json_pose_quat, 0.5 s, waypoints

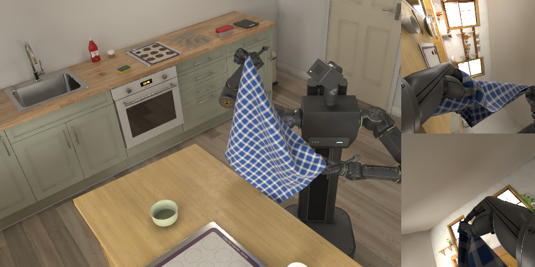R 343 -374 1587, 94 30 15, 15 -78 61, 0, tips 13 33 103, 14 46 104, 5 38 53, -8 36 47, -18 35 43. L 406 -86 1151, -30 -76 58, -91 41 6, 0, tips 13 -35 105, 15 -44 106, 5 -38 53, -9 -36 47, -18 -35 43. Camera 1780 -265 2217, -81 -19 -56, -16 98 -10
{"right": {"position": [0.343, -0.374, 1.587], "rotation": [0.135, 0.575, 0.305, 0.747], "gripper": 0.000, "thumb": [0.013, 0.033, 0.103], "index": [0.014, 0.046, 0.104], "middle": [0.005, 0.038, 0.053], "ring": [-0.008, 0.036, 0.047], "little": [-0.018, 0.035, 0.043]}, "left": {"position": [0.406, -0.086, 1.151], "rotation": [0.752, 0.271, -0.370, 0.472], "gripper": 0.000, "thumb": [0.013, -0.035, 0.105], "index": [0.015, -0.044, 0.106], "middle": [0.005, -0.038, 0.053], "ring": [-0.009, -0.036, 0.047], "little": [-0.018, -0.035, 0.043]}}

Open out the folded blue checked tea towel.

{"right": {"position": [0.344, -0.374, 1.587], "rotation": [0.130, 0.570, 0.306, 0.751], "thumb": [0.014, 0.042, 0.100], "index": [0.015, 0.038, 0.101]}, "left": {"position": [0.407, -0.086, 1.151], "rotation": [0.752, 0.270, -0.366, 0.477], "thumb": [0.015, -0.054, 0.098], "index": [0.017, -0.026, 0.098]}}
